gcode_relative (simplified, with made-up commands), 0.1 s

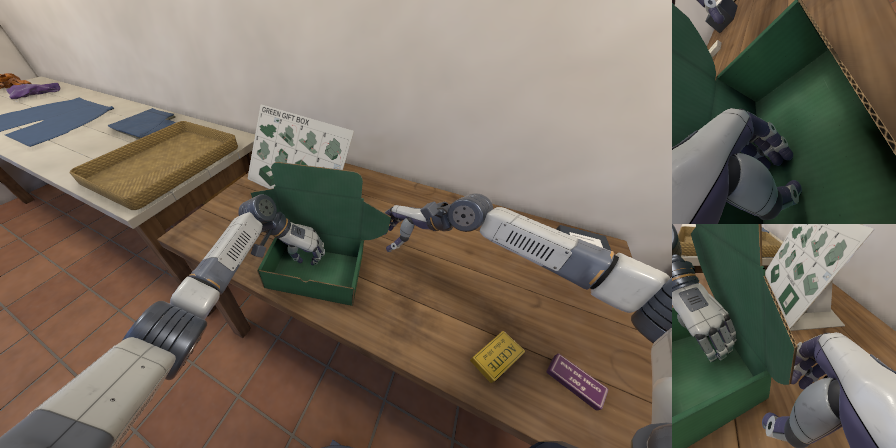R 570 -195 129, -8 50 -86, 95 30 9, 43, tips 15 18 124, 21 76 125, 4 76 125, -13 76 121, -27 78 109. L 611 18 17, 8 -2 -100, 16 99 -1, 25, tips 14 -27 123, 21 -66 124, 4 -68 125, -13 -69 122, -26 -72 109. Base. Head -7 45. Camera 130 -11 639, 71 -9 -70, -12 -99 0

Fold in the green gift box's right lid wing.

T1 G91 G1 X-4.1 Y6.7 Z0.3 A-1.0 B-2.2 C-1.2 S43.0
T2 G91 G1 X0.0 Y0.0 Z0.0 A0.0 B0.0 C0.0 S26.0
